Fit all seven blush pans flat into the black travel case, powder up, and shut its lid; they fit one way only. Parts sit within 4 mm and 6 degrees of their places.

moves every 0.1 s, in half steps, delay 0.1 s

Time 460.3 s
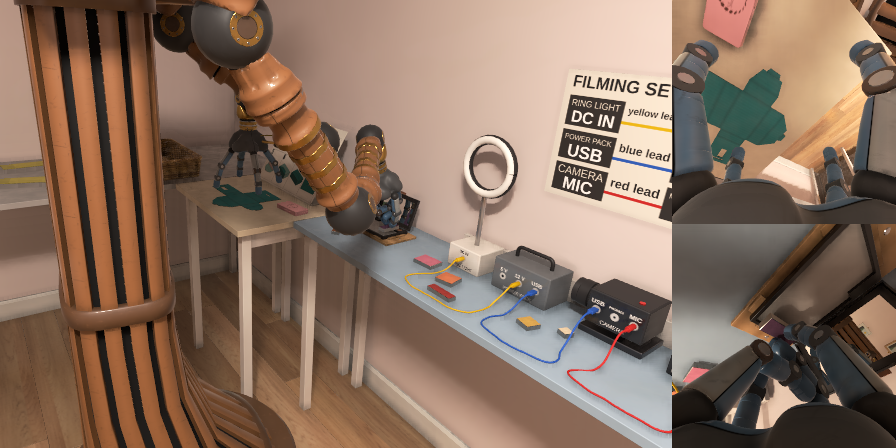C521 R549640621529594519576465555000t500532616i513500681m500494652r487500681e513593506 L431627670500600500545500411196t500610679i610500679m500390679r390500679e492573588

R499506497
R499508497500502500500
R499510497
R499510497
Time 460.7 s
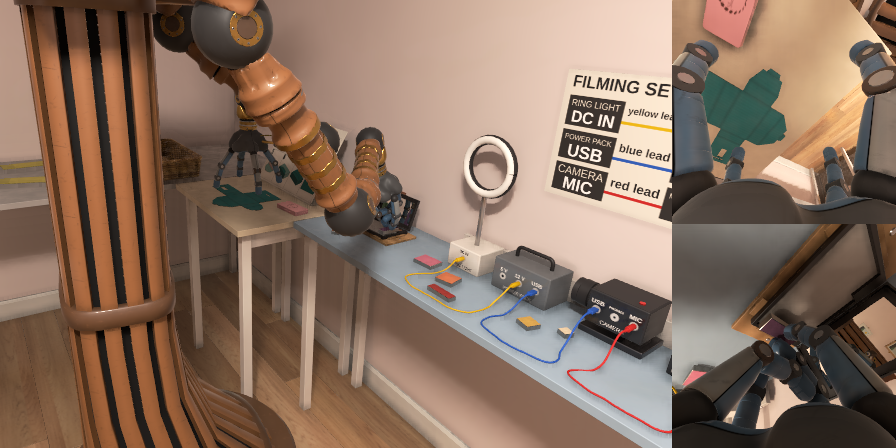C521 R549642621529594519576466555000t500532617i513500681m500494652r487500681e512593506 L431627670500600500545500411196t500610679i610500679m500390679r390500679e492573588

R501506496
R502502494
R502498494
hold
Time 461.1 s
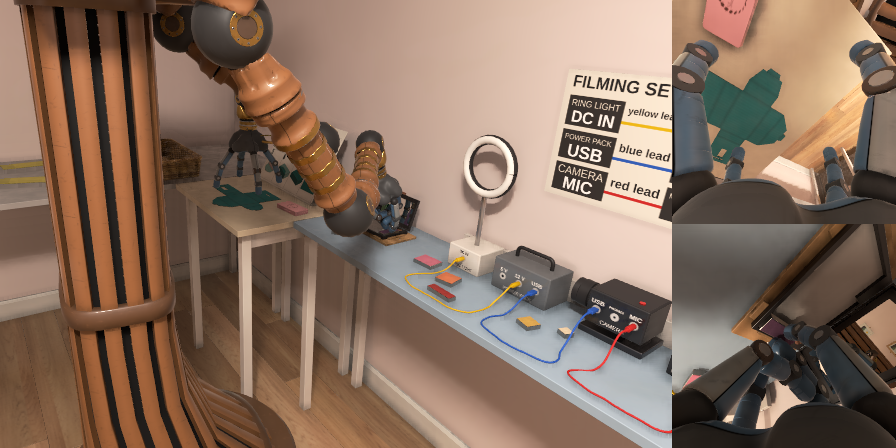C521 R549644621529594519577466554000t500532616i513500681m500494652r487500681e512594505 L431627670500600500545500411196t500610679i610500679m500390679r390500679e492573588

hold
hold
Rt500502504i503500500m500496496r497500500
Rt500501501m500496497
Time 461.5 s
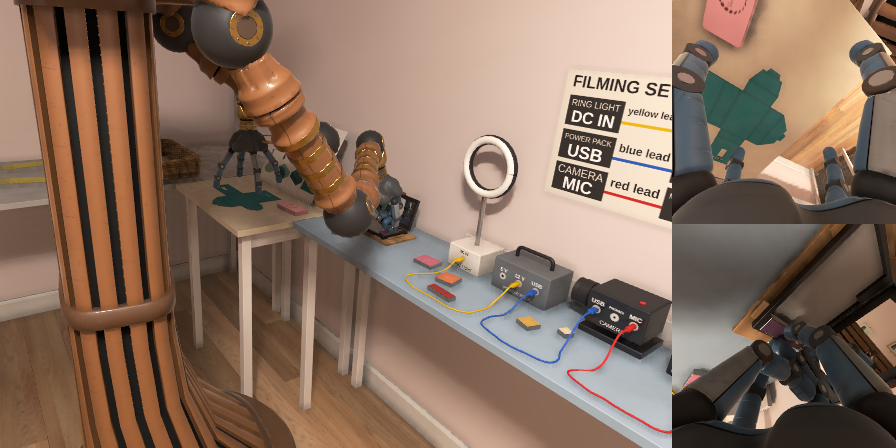C521 R549644620529594519577466554000t500532617i513500681m500494652r487500681e512594505 L431627670500600500545500411196t500610679i610500679m500390679r390500679e492573588

hold
Ri503500500m500496497r497500500
Ri503500500r497500500
Ri503500500r497500500
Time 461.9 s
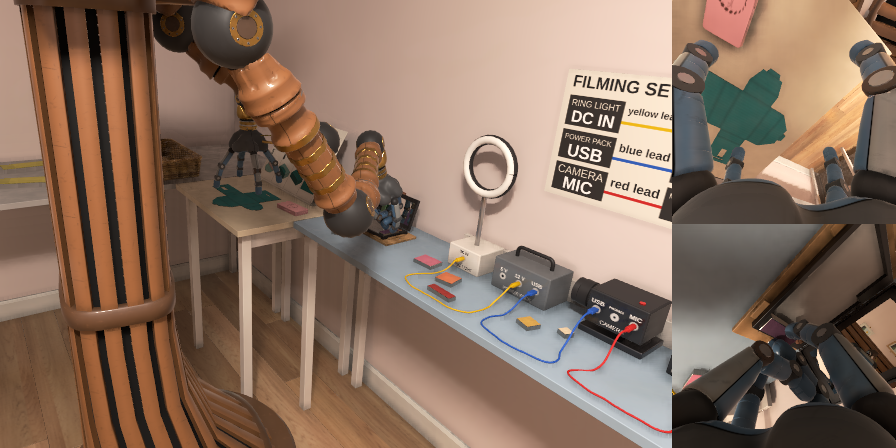C521 R549644620529594519577466554000t500533617i516500681m500494652r484500681e512594505 L431627670500600500545500411196t500610679i610500679m500390679r390500679e492573588

Rt500501502i503500500r497500500
Rt500501503i503500500r497500500
Rt500501504i503500500r497500500
Rt500501505i503500500r497500500
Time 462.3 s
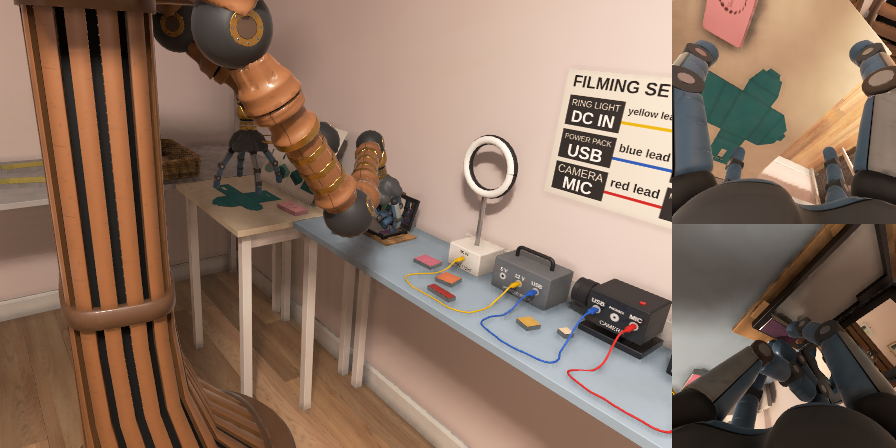C521 R549644620529594519577466554000t500533616i519500680m500494652r481500680e512594505 L431627670500600500545500411196t500610679i610500679m500390679r390500679e492573588

Ri503500500r497500500
Rt500500501i503500500m500496497r497500500
Rt500500502i507500500m500492493r493500500 L494498500
L468498508e506480538
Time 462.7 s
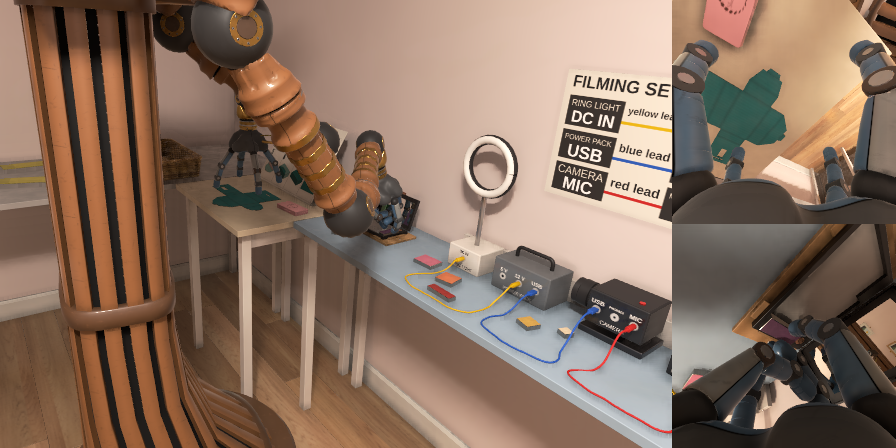C521 R549644620529594519577466554000t500534617i522500680m500495653r478500680e512594505 L431627670500600500545500411196t500610679i610500679m500390679r390500679e492573588

R499496497t500501503i504500499m500492493r496500499 L437498519e512456578
R494484500t500501504i501500499m500492493r499500499 L415498526e497462598
R485470501500504500500 L402498528e469494593
R470468502500518500500t500501505 L397498529e454508588
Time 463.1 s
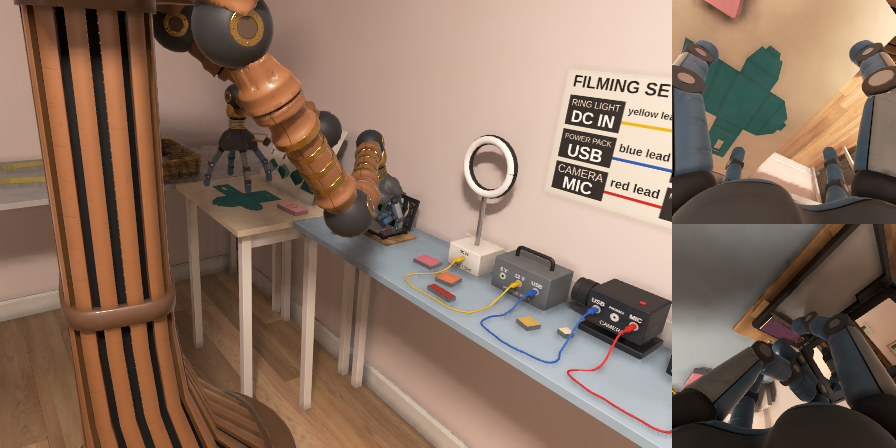C521 R549642621529594519577466554000t500533617i527500679m500494652r473500679e512594505 L419627674500600500544500410196t500610679i610500679m500390679r390500679e493567603

R456474504500530500500 L399498530e457486595
R447484507500534500500 L399498530e454484594
R445492507500534500500t500500503 L399498530e440500583
R445496507500534500500t500500502 L399498530
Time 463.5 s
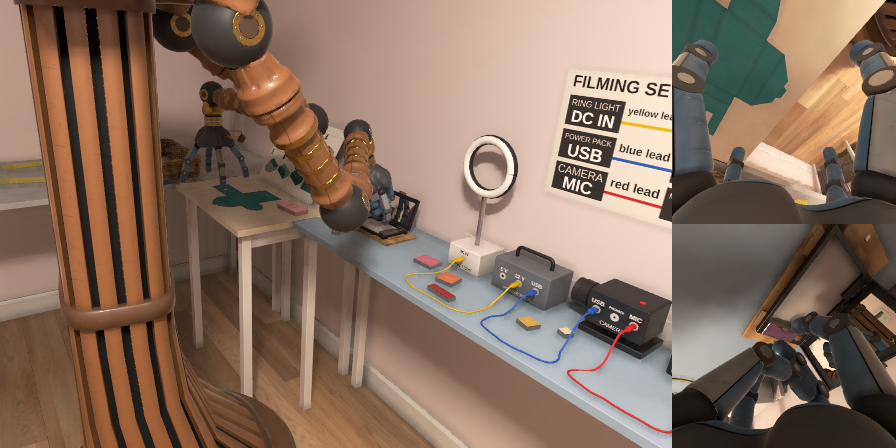C521 R540637622532594514585465539000t500533617i527500679m500494652r473500679e509593510 L397627682501600499544499410196t500610679i610500679m500390679r390500679e482566625

R445494507500534500500 L399496530
R445496507500534500500t500501503 L399498530
R447498507500534500500m500492494e480484540 L399498530
R447500507500534500500t500501505 L401498530
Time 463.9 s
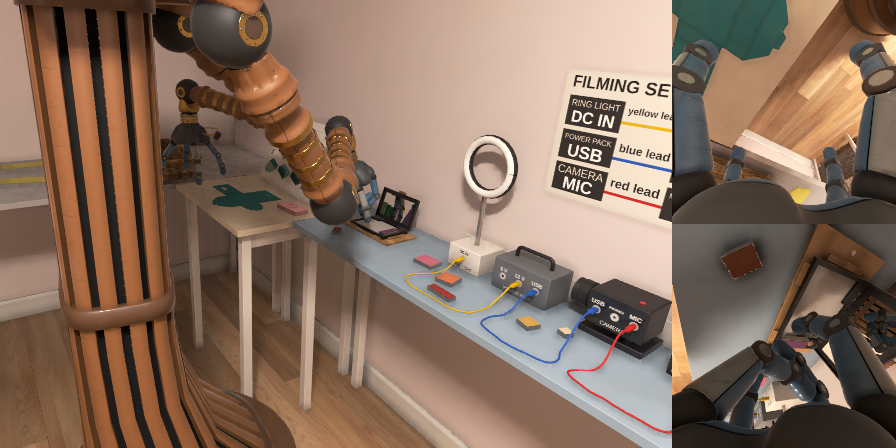C521 R530636624534594506592466518000t500533617i527500679m500493651r473500679e503592518 L377627688500600499544499410196t500610679i610500679m500390679r390500679e465568641

R447500508500534500500t500501505m500492493 L401498530e420492557
R445504507500534500500 L401498530e418488555
R447506508500532500500t500501505 L404496529e416488548
R454510506500526500500t500501503 L413498526
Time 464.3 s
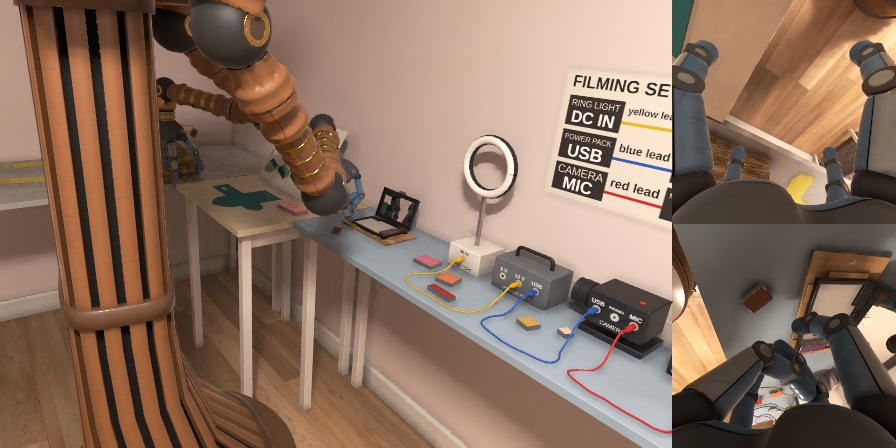C521 R516637626534594496593465490000t500533617i527500679m500493652r473500679e498589526 L353627697501600499545499410196t500610679i610500679m500390679r390500679e446567655

R463516502500518500500t500501502 L429498523
R477522501502510501500 L460496512
R490520499t500501503m500492493 L489496503
R497512497
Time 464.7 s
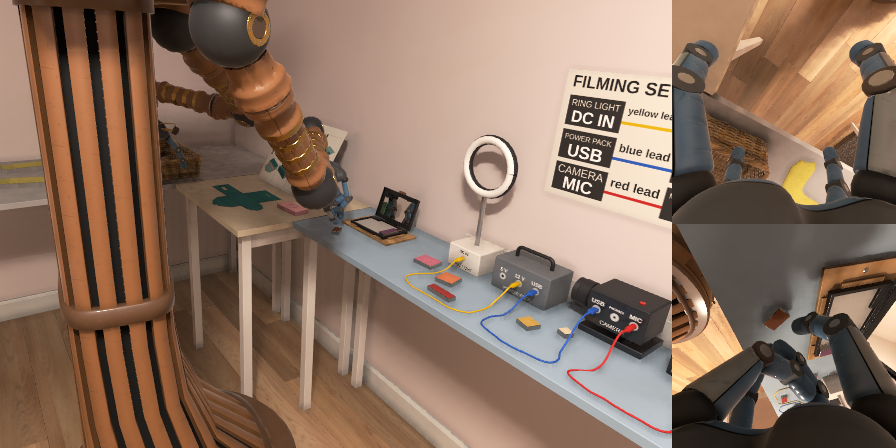C521 R508641627534594491591465476000t500533617i527500679m500493652r473500679e493588530 L337628701501600499545499411196t500610679i610500679m500390679r390500679e432565661

Rt500501504
Rt500501505
hold
hold
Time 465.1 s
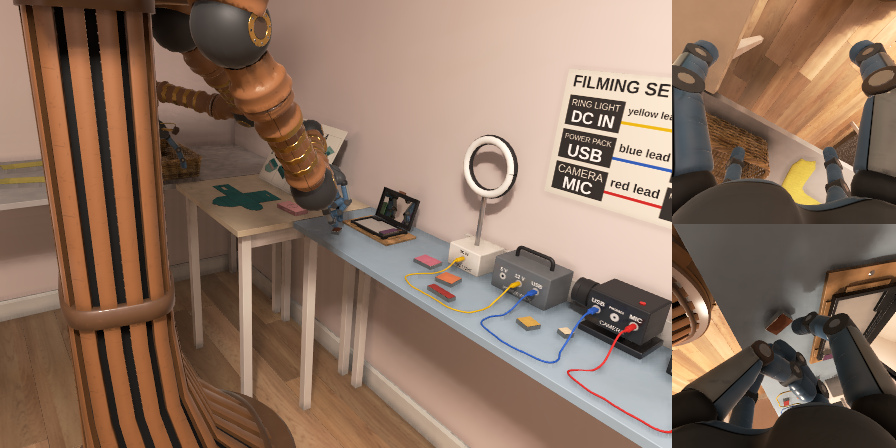C521 R508643627533594492591466476000t500533617i527500679m500493652r473500679e492588529 L338627702500600500545500411196t500610679i610500679m500390679r390500679e433565661

Rt500501503
Rt500500502
L503498499
Rt500501503
Rm500492493
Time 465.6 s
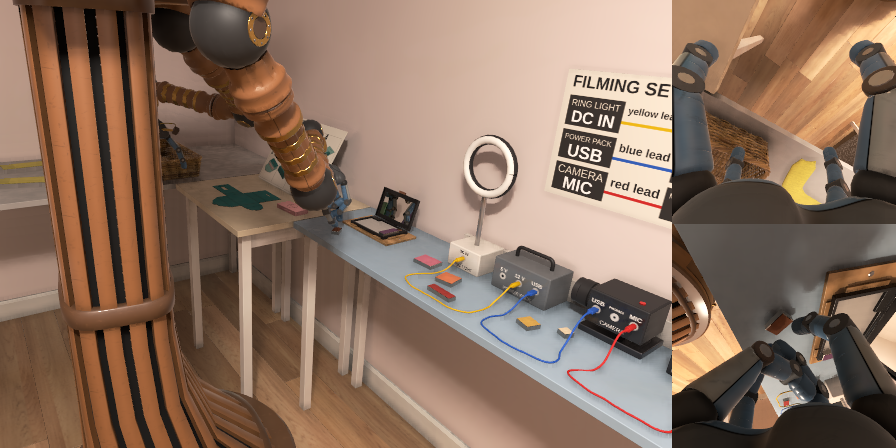C521 R508643627533594492591466476000t500533617i527500679m500493651r473500679e492588529 L338627702500600500545500411196t500610679i610500679m500390679r390500679e433565661

Rt500502504
Rt500501505
R499502497t500501504m500496497
R501510498m500496497
R501514498499500502500t500500501m500496497
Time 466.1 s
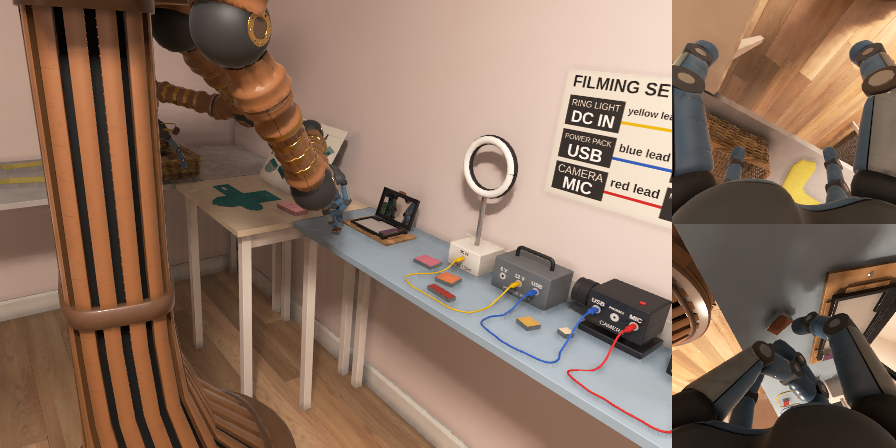C521 R508643627533594492591466476000t500533617i527500679m500493652r473500679e492588529 L338628702500600500545500411196t500610679i610500679m500390679r390500679e433565661

R499512497t500499500m500496497
R499510497500502500500
R499510497t500500501m500496497
Rt500501502m500496497
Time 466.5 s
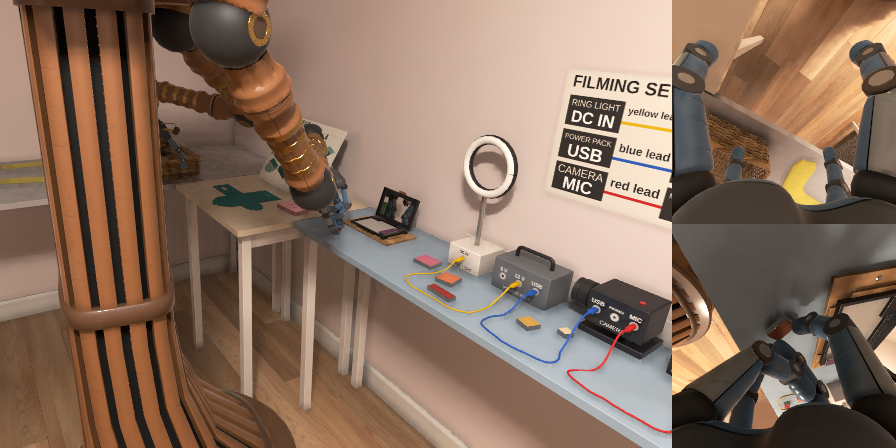C521 R508646627533594491591466476000t500532616i527500679m500493652r473500679e492588530 L338628702500600500545500411196t500610679i610500679m500390679r390500679e433565661

R499500497m500496497
Rt500501503
Rt500501504
hold
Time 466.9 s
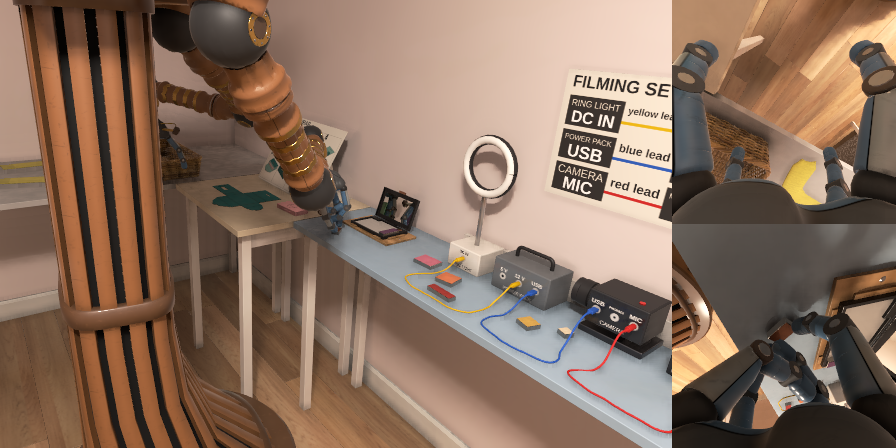C521 R508647627533594491591466475000t500533616i527500679m500493652r473500679e491589530 L338628702500600500545500411196t500610679i610500679m500390679r390500679e433565661

Ri497500500r503500500
Rt500500501m500496496
Rt500500499m500496496
Rt500500501i497500500r503500500
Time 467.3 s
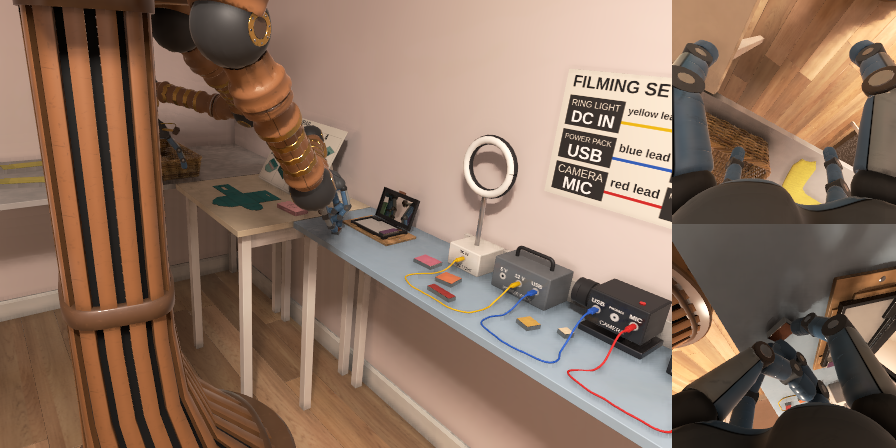C521 R508647627533594491591466475000t500533617i526500679m500494653r474500679e491589530 L338628702500600500545500411196t500610679i610500679m500390679r390500679e433565661

Ri497500500r503500500
Rt500501502i497500500r503500500
Ri497500500r503500500
Rt500501503i497500500r503500500
Rt500501504i497500500r503500500
Rt500501505i497500500r503500500
hold
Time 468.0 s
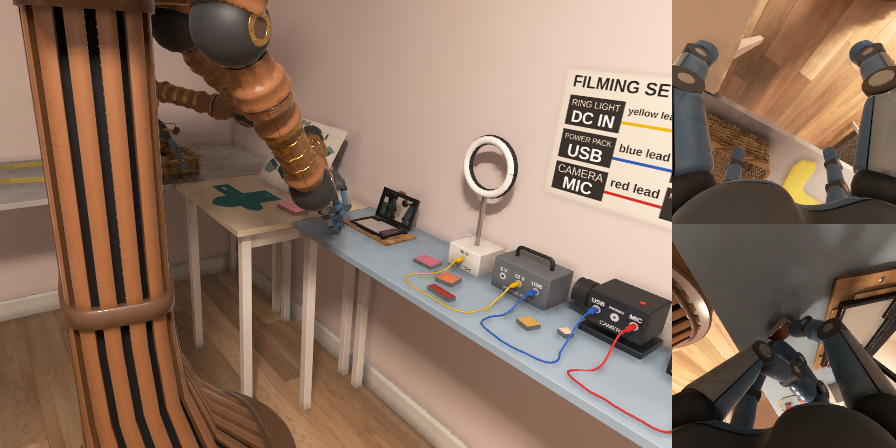C521 R508647627533594491591466475000t500534617i521500680m500494652r479500680e491589530 L338628702500600500545500411196t500610679i610500679m500390679r390500679e433565661

Rt500500501m500496497r503499500
Rt500499500i497499500m500496497
R501496498
R501494498t500500501r503499500
R499488497i496500499m500496497r504499499
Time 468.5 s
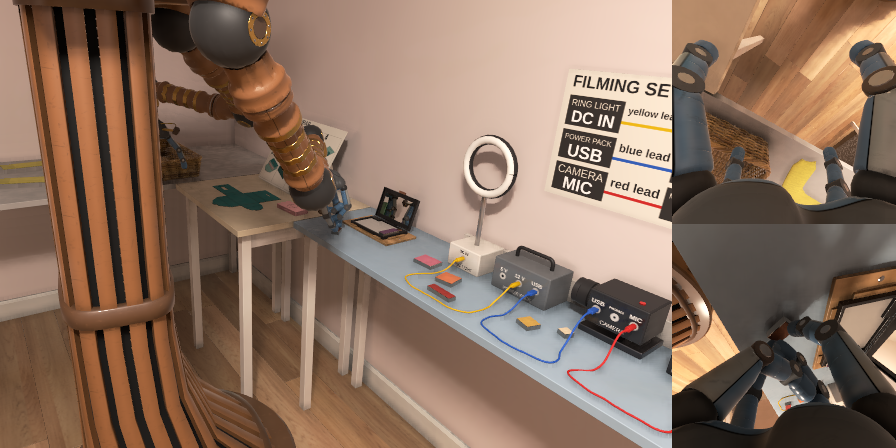C521 R508647628533594491591466475000t500533616i520499681m500494652r480499681e491588530 L338628702500600500545500411196t500610679i610500679m500390679r390500679e433565661

R499482497
R499480496
R499478496
R499482497
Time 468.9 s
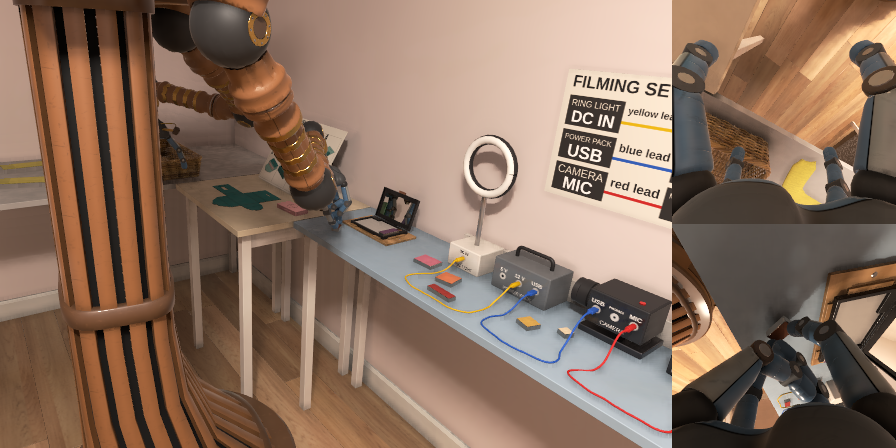C521 R508643627533594491591466475000t500533616i520499682m500494652r480499682e492588530 L338628702500600500545500411196t500610679i610500679m500390679r390500679e433565661

hold
R499496497
hold
hold
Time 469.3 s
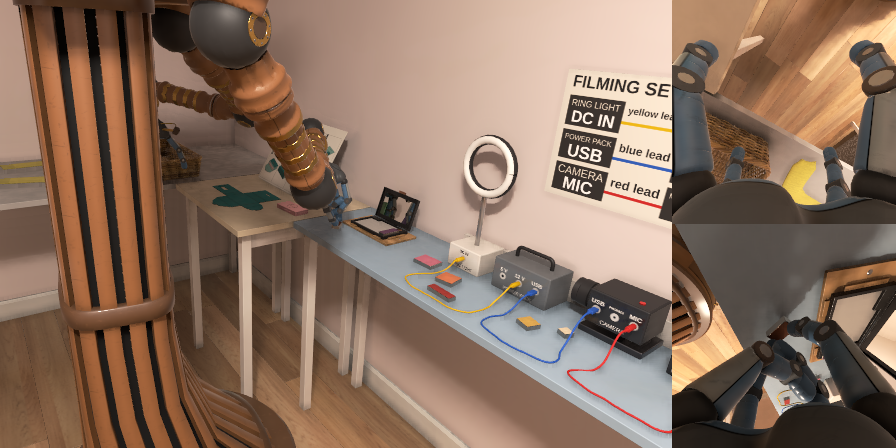C521 R508641628533594491591466475000t500533617i520499682m500494652r480499682e492588530 L338628702500600500545500411196t500610679i610500679m500390679r390500679e433565661

R504482499500498500500
R509468505500492500500
R519466513500482500500
R527474520498472499500
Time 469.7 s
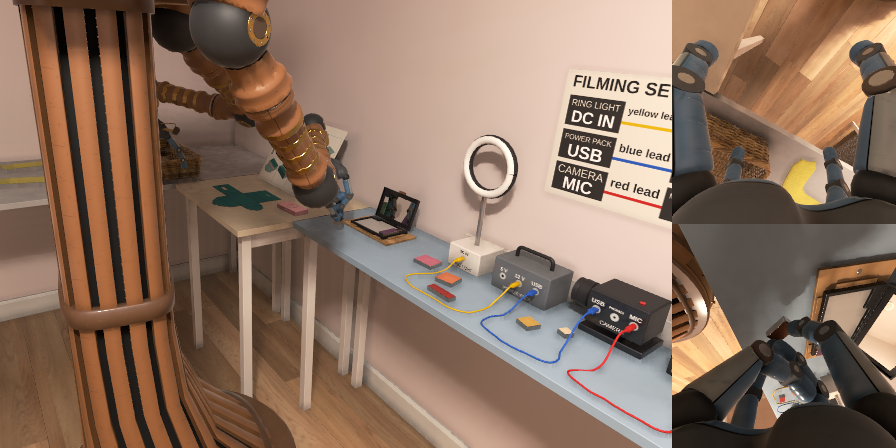C521 R509637629533594492592466480000t500533616i520499682m500494652r480499682e493587531 L338628702500600500545500411196t500610679i610500679m500390679r390500679e433565661

R534480524500466500500e531480508
R536488525500466500500
R538492525500466500500
R538494525500466500500
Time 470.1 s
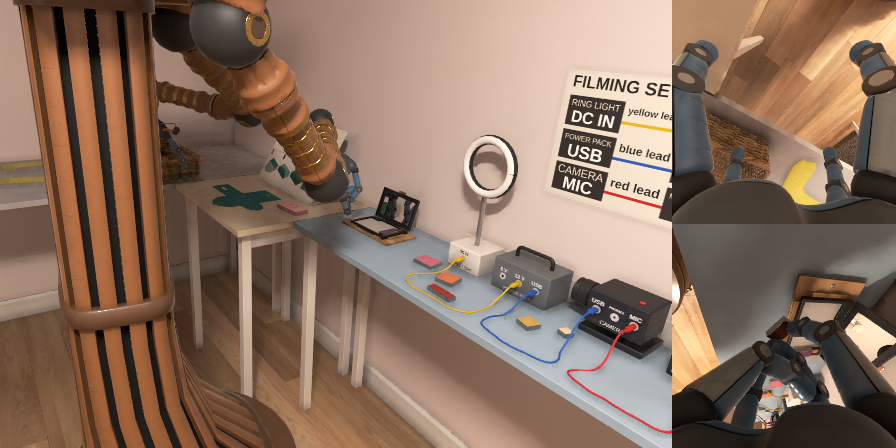C521 R516634634534594499594466500000t500533617i520499682m500494652r480499682e499584531 L338628702500600500545500411196t500610679i610500679m500390679r390500679e433565661

R538496525500466500500
R538498525502466501500
R540498526502466501500
R538500525502466501500
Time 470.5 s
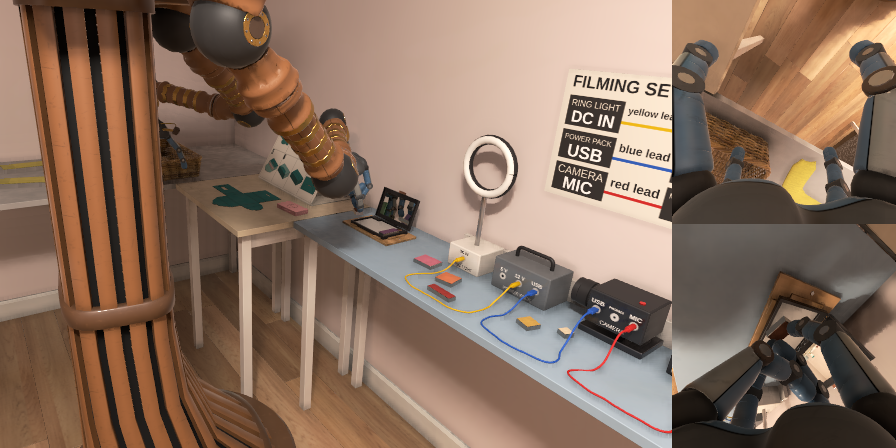C521 R526634641533594508590466528000t500533616i520499682m500494652r480499682e504581532 L338628702500600500545500411196t500610679i610500679m500390679r390500679e433565661

R537500527502464501500
R538502525501466498500
R535508522501472498500
R528516518502480501500
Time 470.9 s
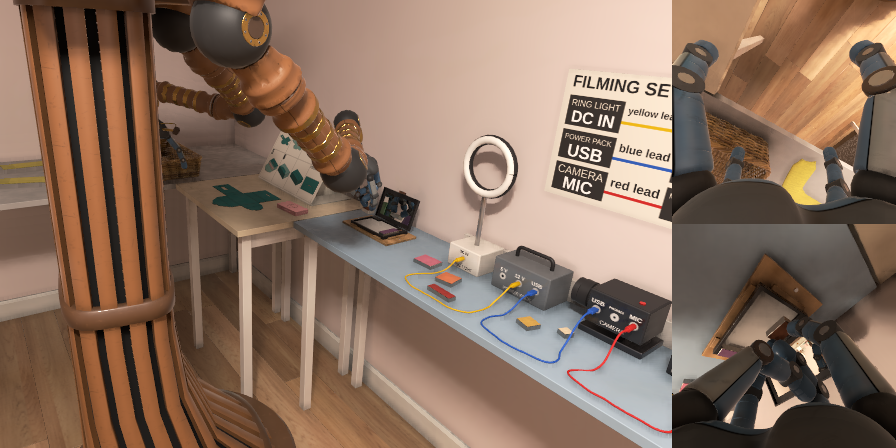C521 R534635648530594516580466550000t500533616i520499682m500494652r480499682e509577532 L338627702500600500545500411196t500610679i610500679m500390679r390500679e433565661

R520518511502490501500
R507516504
R500510500
hold
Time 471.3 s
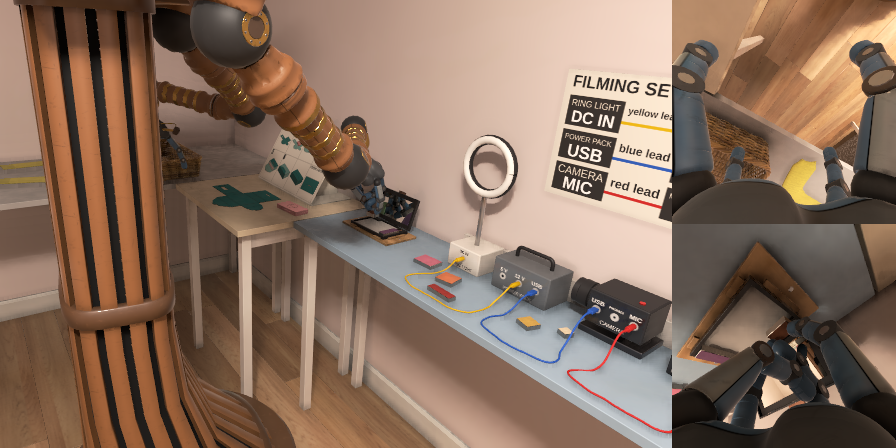C521 R538639651529594518576466555000t500533617i520499682m500494652r480499682e510576533 L338628702500600500545500411196t500610679i610500679m500390679r390500679e433565661

hold
hold
hold
R499500496502500501500
hold
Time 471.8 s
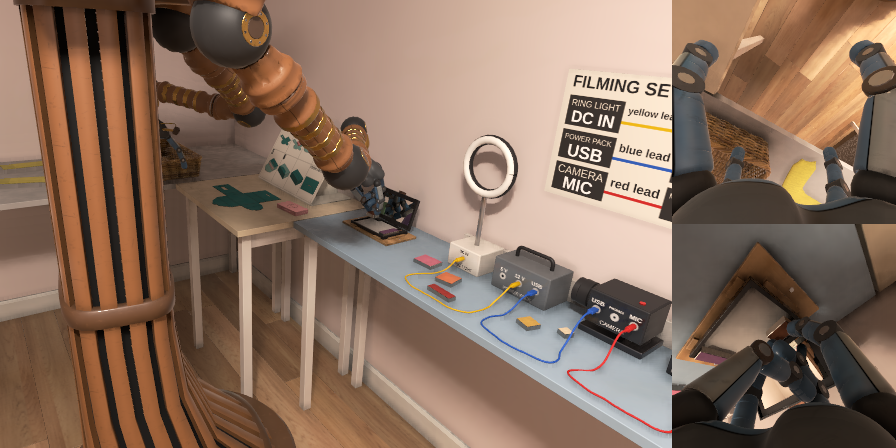C521 R538639651529594518576466555000t500533616i520499682m500494652r480499682e510576533 L338627702500600500545500411196t500610679i610500679m500390679r390500679e433565661

R499502496
R501502496
R499506497
R499508497
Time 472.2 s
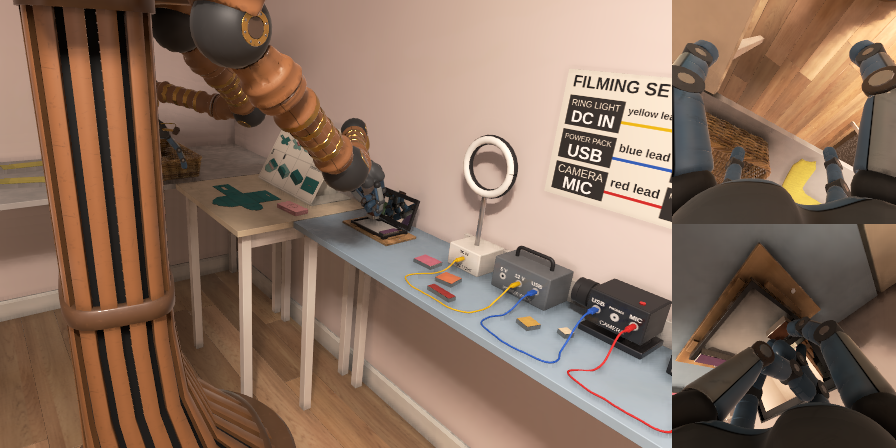C521 R538640650529594519576466555000t500533617i520499682m500494652r480499682e510577532 L338628702500600500545500411196t500610679i610500679m500390679r390500679e433565661

R499510497
R499510497
R498506499
R500500500
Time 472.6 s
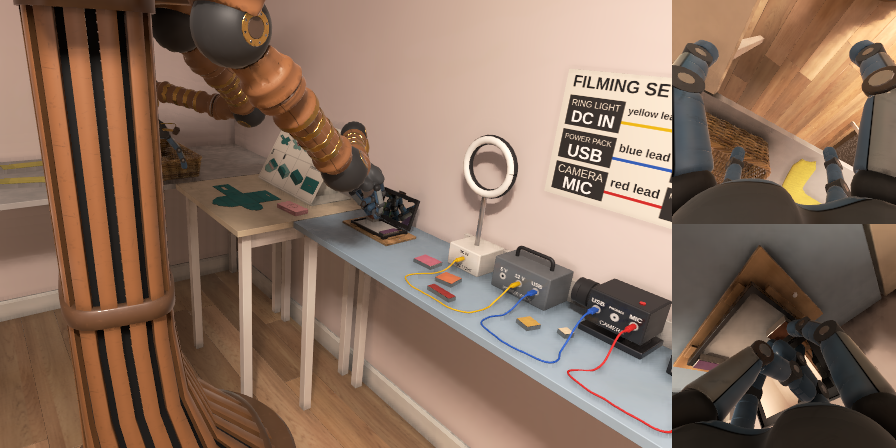C521 R538643650529594519576466555000t500533616i520499682m500494652r480499682e509577532 L338628702500600500545500411196t500610679i610500679m500390679r390500679e433565661

R500498500
R500498500
R500498500
Ri494501497r507502497
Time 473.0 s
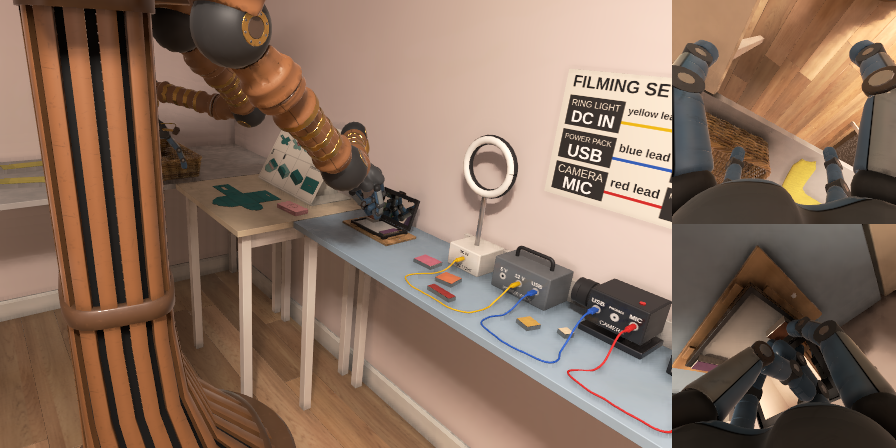C521 R538643651529594519576466555000t500533617i520499682m500494652r480499682e509576533 L338627702500600500545500411196t500610679i610500679m500390679r390500679e433565661

Ri493502497r507504497
Ri493503497r507505497
Ri503502500r500503499
Rr497501500
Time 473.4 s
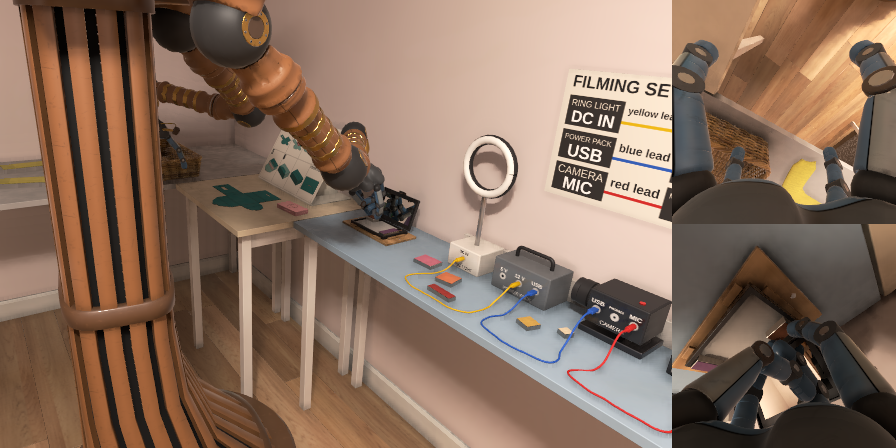C521 R538643651529594519576466555000t500533616i519500681m500494652r479501682e509576533 L338628702500600500545500411196t500610679i610500679m500390679r390500679e433565661

Rt500501502i503500500r497498500
R499498497t500501503i503498500r497497500
Rt500501504i503499500r497498500
Rt500501505r497500500
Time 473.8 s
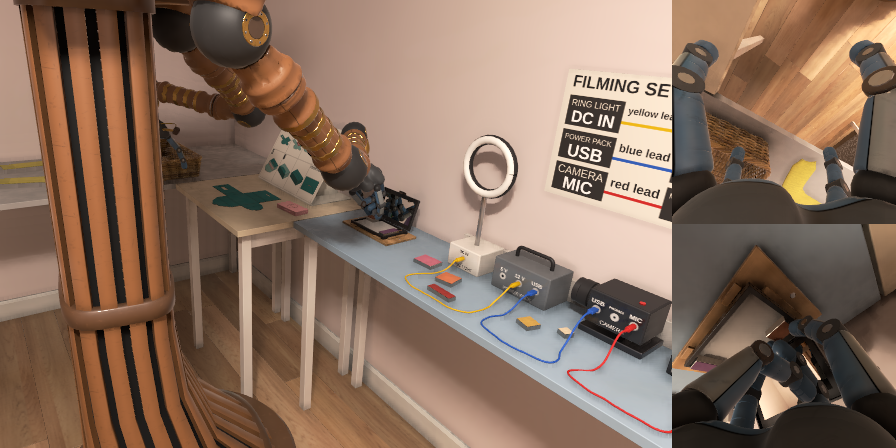C521 R538643651529594519576466555000t500533616i522500681m500494652r477499681e509576533 L338628702500600500545500411196t500610679i610500679m500390679r390500679e433565661

Ri503500500
Rt500500501i503500500m500496497r497501500
Rt500499500i503500500m500496497r497500500
Ri503500500r497500500
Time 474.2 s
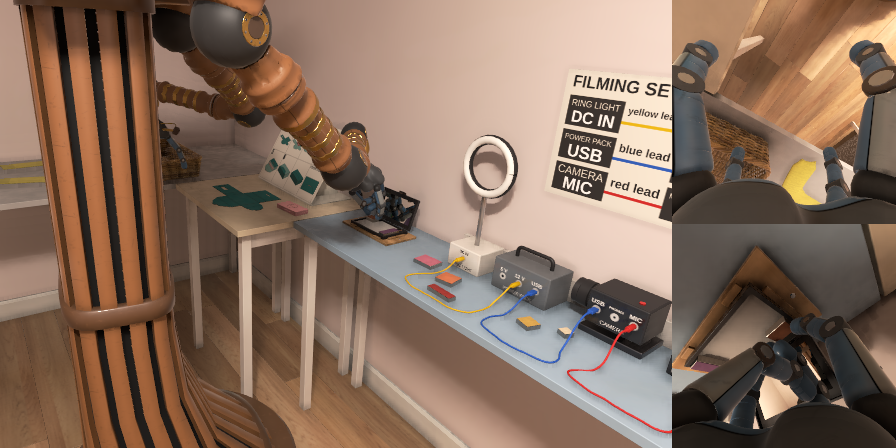C521 R538643651529594519576466555000t500534617i526500681m500495653r474500681e509576533 L338628702500600500545500411196t500610679i610500679m500390679r390500679e433565661

Rt500500501i503500500m500496497r497500500
Rt500501502i503500500m500496497r497500500
Rm500496497
R499496496t500501505i499500498m500492493r502500497
